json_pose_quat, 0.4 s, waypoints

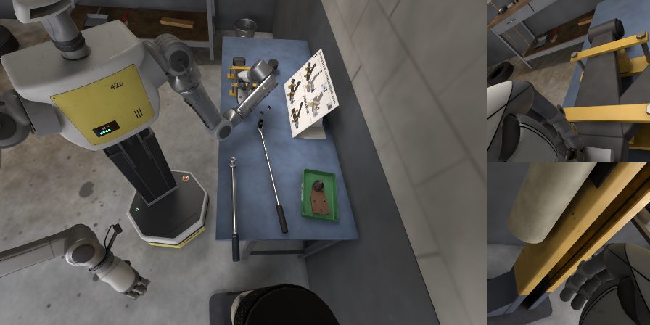R 486 -226 146, 0 0 -100, 99 17 0, 43, tips 14 21 134, 25 81 135, 7 80 136, -11 81 131. L -17 662 105, 0 0 -100, 100 1 0, 9, tips 17 -38 134, 26 -64 135, 6 -63 135, -11 -46 60. Base. Camera 713 -31 1025, -35 36 -87, 64 77 7
{"right": {"position": [0.486, -0.226, 0.146], "rotation": [0.000, -0.644, -0.765, 0.000], "gripper": 0.043, "thumb": [0.014, 0.021, 0.134], "index": [0.025, 0.081, 0.135], "middle": [0.007, 0.080, 0.136], "ring": [-0.011, 0.081, 0.131]}, "left": {"position": [-0.017, 0.662, 0.105], "rotation": [0.002, 0.704, 0.711, -0.001], "gripper": 0.009, "thumb": [0.017, -0.038, 0.134], "index": [0.026, -0.064, 0.135], "middle": [0.006, -0.063, 0.135], "ring": [-0.011, -0.046, 0.060]}, "base": [0.000, 0.000, 0.000]}

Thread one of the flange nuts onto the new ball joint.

{"right": {"rotation": [0.001, -0.644, -0.765, -0.002], "thumb": [0.014, 0.020, 0.135], "middle": [0.007, 0.081, 0.136]}, "left": {"position": [-0.018, 0.661, 0.102], "rotation": [0.001, 0.706, 0.709, 0.000], "gripper": 0.000, "thumb": [0.014, -0.046, 0.132], "index": [0.025, -0.059, 0.133], "middle": [0.007, -0.060, 0.134], "ring": [-0.011, -0.046, 0.061]}}
